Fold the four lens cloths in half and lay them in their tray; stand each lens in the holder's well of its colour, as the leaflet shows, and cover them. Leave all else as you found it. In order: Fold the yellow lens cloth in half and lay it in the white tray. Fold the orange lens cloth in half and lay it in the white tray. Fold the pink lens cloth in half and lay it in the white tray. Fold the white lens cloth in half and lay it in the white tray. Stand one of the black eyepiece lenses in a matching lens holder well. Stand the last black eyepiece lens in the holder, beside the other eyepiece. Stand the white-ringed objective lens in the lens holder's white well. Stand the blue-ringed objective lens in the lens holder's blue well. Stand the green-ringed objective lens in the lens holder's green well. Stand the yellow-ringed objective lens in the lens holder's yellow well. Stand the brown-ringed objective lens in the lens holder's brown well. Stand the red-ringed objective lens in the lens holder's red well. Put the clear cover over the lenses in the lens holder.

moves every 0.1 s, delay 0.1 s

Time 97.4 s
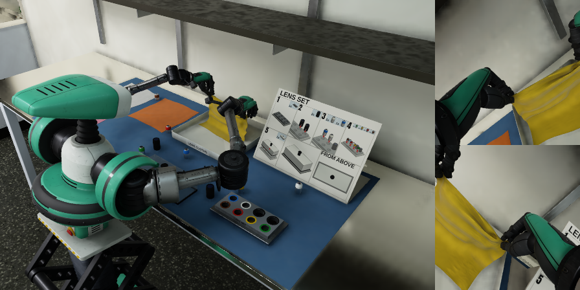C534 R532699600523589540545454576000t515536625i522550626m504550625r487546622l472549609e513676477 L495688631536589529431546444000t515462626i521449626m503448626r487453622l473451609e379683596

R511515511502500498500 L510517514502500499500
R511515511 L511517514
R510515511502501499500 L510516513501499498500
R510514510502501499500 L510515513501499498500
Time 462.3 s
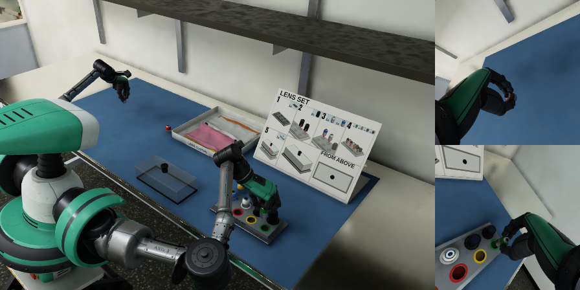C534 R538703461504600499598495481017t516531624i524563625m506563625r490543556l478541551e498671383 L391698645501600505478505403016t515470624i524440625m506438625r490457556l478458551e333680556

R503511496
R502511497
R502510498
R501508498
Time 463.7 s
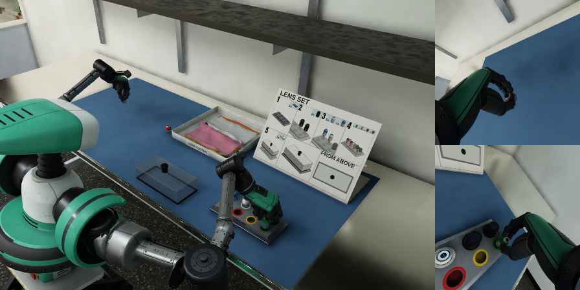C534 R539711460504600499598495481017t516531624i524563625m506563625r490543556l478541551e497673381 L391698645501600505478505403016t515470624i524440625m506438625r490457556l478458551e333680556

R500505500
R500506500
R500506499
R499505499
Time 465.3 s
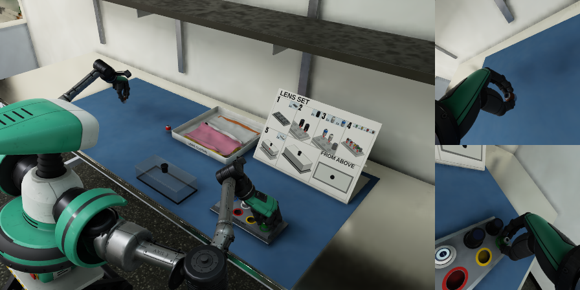C534 R539716460505600499598495481019t516529624i524563625m507564625r490543556l478541551e497674381 L391698645501600505478505403016t514470624i524440625m506437625r490457556l478458551e333680556

Rt500498500i500503500m500503500
Rt500498500i500503500m500503500
Rt500495500i500505500m500504500r500498504l500499502
Rt499496500r500499504l501498505
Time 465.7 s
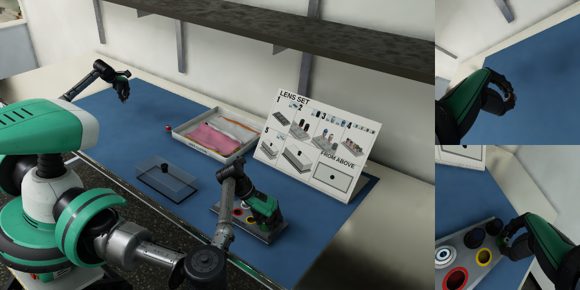C534 R539716460505600499598495481024t516527624i524566625m507567625r490543556l478541551e497674381 L391698645501600505478505403016t514470624i524440625m506437625r490457556l478458551e333680556

Rm500503500r500498507l500499504
hold
Rt500499500r500499505l500500502
Rr500500502
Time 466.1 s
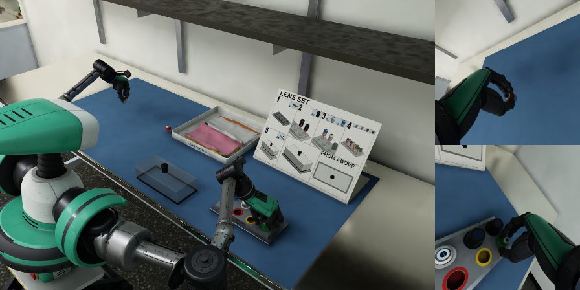C534 R539716460505600499598495481031t515524624i524570625m507570625r490540563l478540556e497674381 L391698645501600505478505403016t514470624i524440625m506437625r490457556l478458551e333680556

Rr500500502
Rl500500502
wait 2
R500495499l501500501
R500491499
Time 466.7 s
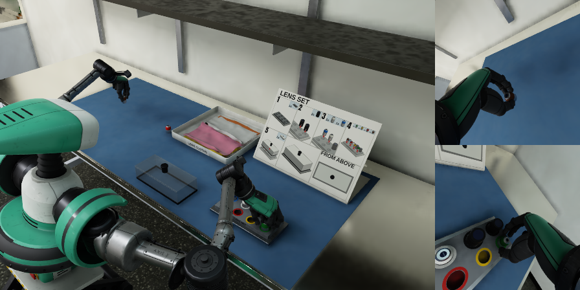C534 R539716460505600499598495481032t515523624i524570625m507571625r490540566l478540559e497674381 L391698645501600505478505403016t514470624i524440625m506437625r490457556l478458551e333680556

R500487500l501499501
R499486500
R499485500
R500485500i500501500
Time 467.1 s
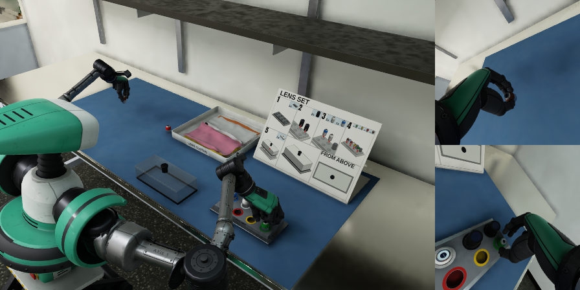C534 R539711460505600499598495481032t515523624i524570625m507571625r490540566l479539560e497673381 L391698645501600505478505403016t514470624i524440625m506437625r490457556l478458551e333680556

R499486503500499500500
R497486508500498500500t500498500i500502500m500502500
R493488519500496500500e506492513
R490491530500494500500t500497500i500503500m500502500
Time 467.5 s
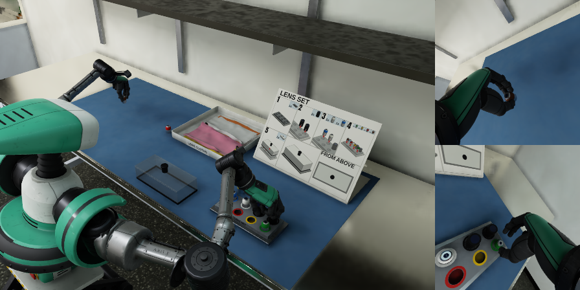C534 R539705462505600499598495483034t515523624i524571625m507572625r490540566l479539560e498671384 L391698645501600505478505403016t514470624i524440625m506437625r490457556l478458551e333680556

R487495538500492500500m500502500 Lt502489497
R485499543500491500500t500497500i500502500m500502500
R484500548500489500500t500497500i500502500m500503500
R483500551500489500500i499502500
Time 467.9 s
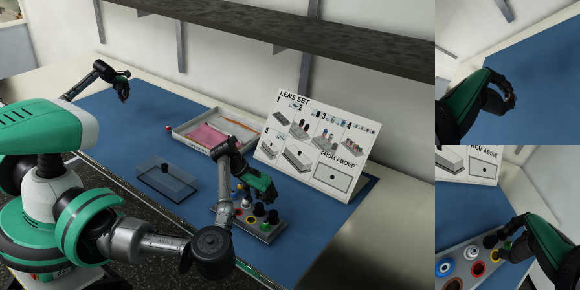C534 R533704478505600500600495494039t515520624i524574625m507574625r490540566l479539560e502669396 L391698645501600505478505403016t515470624i524440625m506437625r490457556l478458551e333680556

R483501550501489500500t500498500i499503500m500502500
R483501547501490500500t500498500i500502500m500502500
R486502540501492500500
R489502533500494500500e500496527
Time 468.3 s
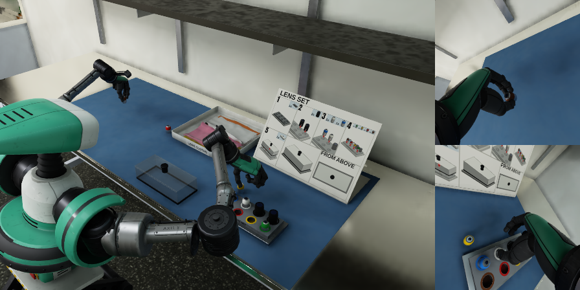C534 R527704498504600500600496509045t515517624i524577625m507577625r490540566l479539560e504668411 L391698645501600505478505403016t515470624i524440625m506437625r490457556l478458551e333680556

R492504524500496500500e499495521
R493505519501497500500
R495508514501498500500
R496509511501498500500
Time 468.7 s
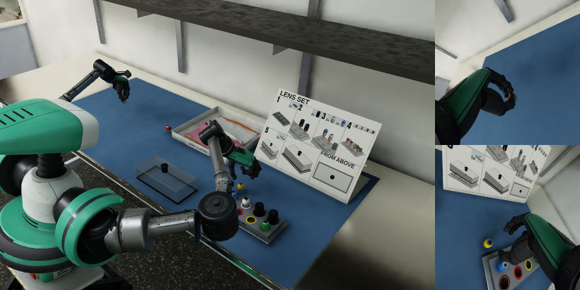C534 R523706507504600501599496514046t515517624i524577625m507578625r490540566l479539560e503667419 L391698645501600505478505403016t515470624i524440625m506437625r490457556l478458551e333680556

R497508508
R498507505
hold
hold
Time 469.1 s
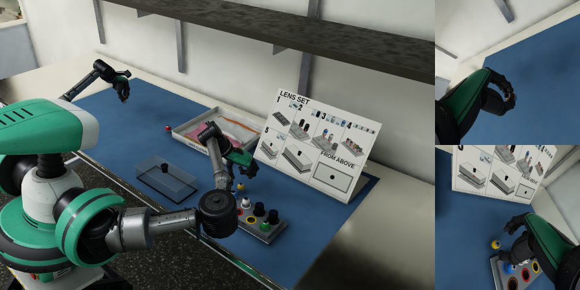C534 R522710510504600501599496516046t515517624i524577625m507578625r490540566l479539560e503668420 L391698645501600505478505403016t515470624i524440625m506437625r490457556l478458551e333680556

R500499500
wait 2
R500502500m500499500
R500505500t500501500m499500500
R500507500i500499500m500499500
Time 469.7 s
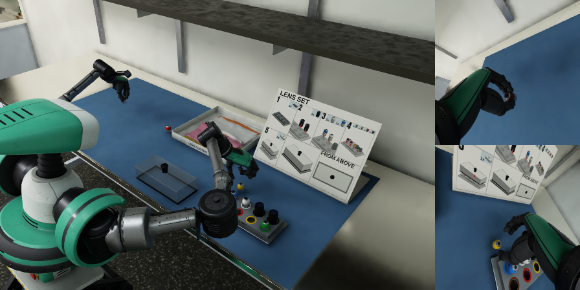C534 R522710511504600501599496516045t515517624i524577625m507577625r490540566l479539560e503668421 L391698645501600505478505403016t515470624i524440625m506437625r490457556l478458551e333680556

R499508500t500502500i500498500m500498500
R499509500t500504500l500500499
R500511500t500502500i500498500m500498500l500501500
R501511500t500503500i500498500
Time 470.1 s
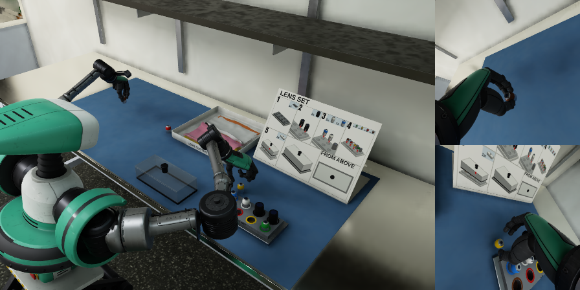C534 R522714511504600501599496516041t515519624i524575625m506575625r490540566l479539559e503669421 L391698645501600505478505403016t515470624i524440625m506437625r490457556l478458551e333680556

R500511499t501507499i499496499m500496499r500500498l500500498
R500510499t500501500i500499500m500499500r500500501l500499500
R500509500t500504500i500497500m500497500r500500499l500500499
R500507500t499497501i500501501m500500501r500500501l500500501
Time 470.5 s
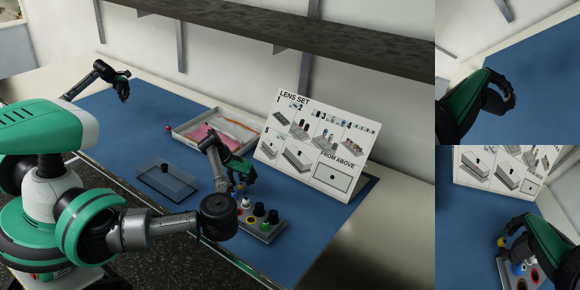C534 R522719511504600501599496516034t515523624i524572625m506573625r490540566l479539559e504671420 L391698645501600505478505403016t515470624i524440625m506437625r490457556l478458551e333680556

R500505500
Rt500497500i500501500m500501500
R500501500
Rt500502500i500498500m500499500
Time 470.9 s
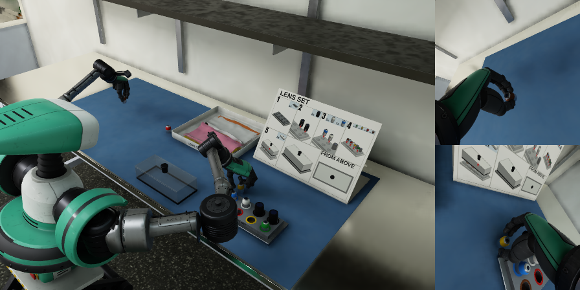C534 R523720511504600501599496516036t515521624i524572626m506573625r490540566l478539559e504671421 L391698645501600505478505403016t515470624i524440625m506437625r490457556l478458551e333680556

Rt500507499i500497499m500497499r500500499
Rt500503500i500498500m500498500r500500501
Rt500505500i500495500m500495500r500500501
hold
Rt500504500i500495500m500495500
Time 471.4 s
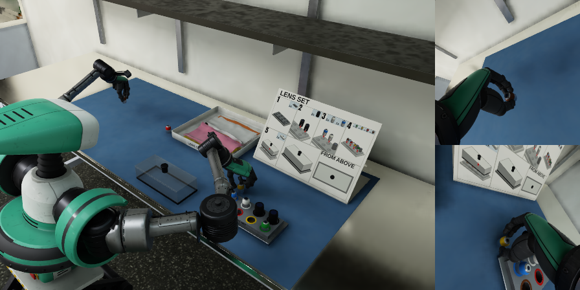C534 R523720511504600501599496516027t515526624i524568625m506569625r490540566l478539559e504671421 L391698645501600505478505403016t515470624i524440625m506437625r490457556l478458551e333680556

Rt500504500i500495500m500495500
Rt500504500i500495500m500495500
Rt500499500i500495500m500495500
Ri500494500m500501500
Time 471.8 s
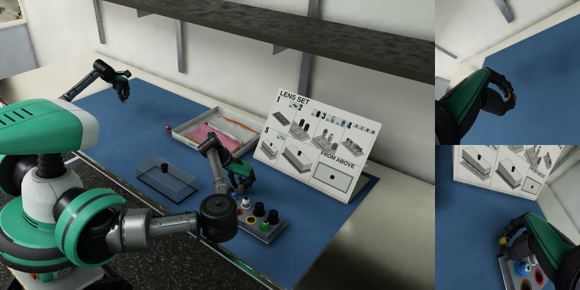C534 R522720511504600501599496516019t515529625i524562626m506563626r490540567l478539559e504671421 L391698645501600505478505403016t515470624i524440625m506437625r490457556l478458551e333680556

Rt500506498i500498499m500498499r500500499
Rt501512497m500497498r500500497l501500498
Ri499499498
Rt501509498i499497499r500500497l501501497
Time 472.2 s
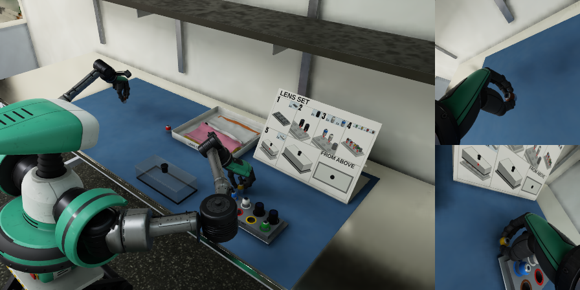C534 R522720511504600501599496516017t515531624i524562625m507564625r490540564l479539558e504671421 L391698645501600505478505403016t515470624i524440625m506437625r490457556l478458551e333680556

Ri499495499m500495499r500500497
Rr500500497l500500498
Rr500500497l500500498
Rm499495498r500500497l500500498
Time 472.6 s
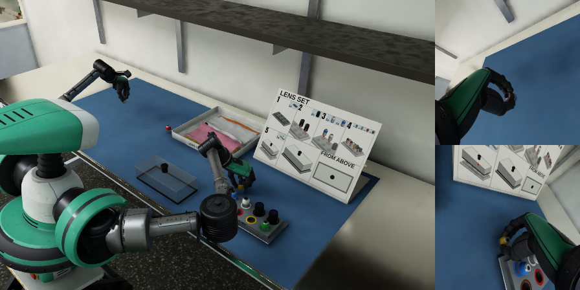C534 R523720511504600501599496516017t515530624i524562625m507563626r490540561l479540555e504671421 L391698645501600505478505403016t515470624i524440625m506437625r490457556l478458551e333680556

Rt501509498l500501498
Rr500501497l500501498
R499497499t501510498l500501498
R499494499l500501498
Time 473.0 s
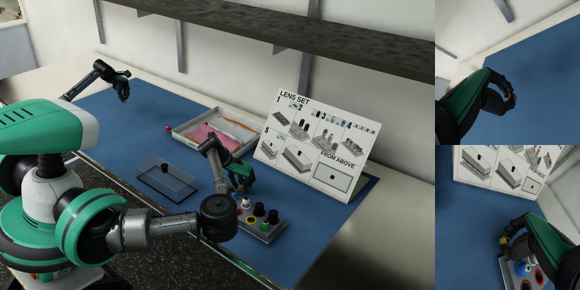C534 R523720511504600501599496516017t515530624i524562625m506563625r490540558l478541553e504671421 L391698645501600505478505403016t515470624i524440625m506437625r490457556l478458551e333680556

R500489499r500501499
R500486500t501510497i499495498m500495498
R500483500r499501499
R500481500t501511497m500494498r499501499
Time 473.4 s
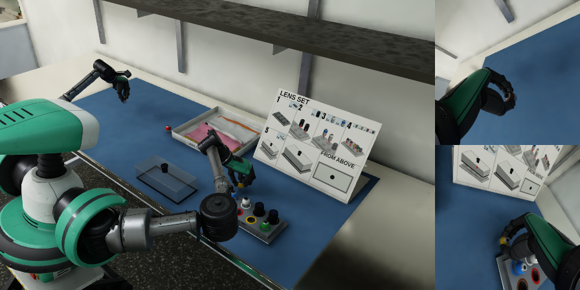C534 R522715511504600501599496516017t515530624i524562625m506563625r490542557l478542551e503670420 L391698645501600505478505403016t515470624i524440625m506437625r490457556l478458551e333680556

R500480499
R500479499r500501499
R500477494499503499500
R500475488499507500500
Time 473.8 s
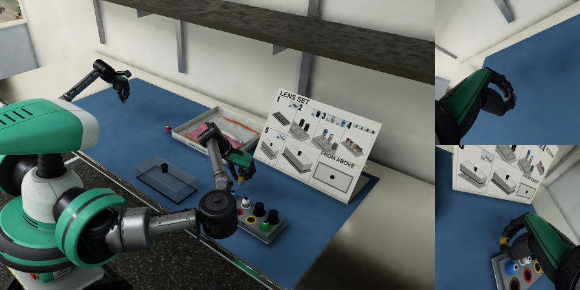C534 R523707510504600501599496514017t515530624i524562625m506563625r490542556l478542551e503667421 L391698645501600505478505403016t515470624i524440625m506437625r490457556l478458551e333680556

R500479480500510500500
R502487473500510500500
R503495463500510500500
R505498453500509500500
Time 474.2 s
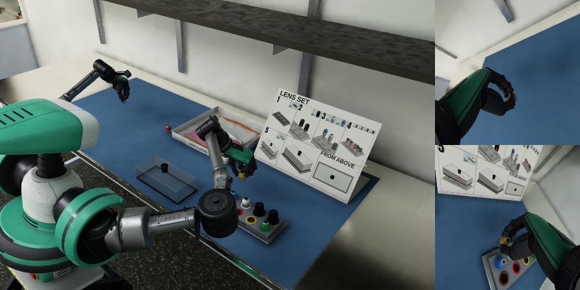C534 R523701502505600500600495503017t515530624i524562625m506563625r490543556l478542551e503665414 L391699645501600505478505403016t515470624i524440625m506437625r490457556l478458551e333680556

R507500447500509500500
R508500445499508500500
R507500451499506501500
R506500460499505501500
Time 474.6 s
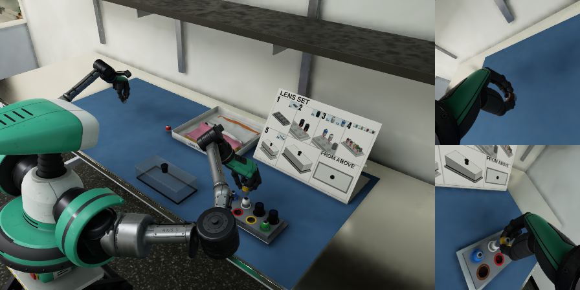C534 R526701479505600500599495490017t515530624i524562625m506563625r490543556l478542551e502668397 L391698645501600505478505403016t515470624i524440625m506437625r490457556l478458551e333680556

R506501472499504500500
R505504483499503500500
R504508491
R504512493500501500500
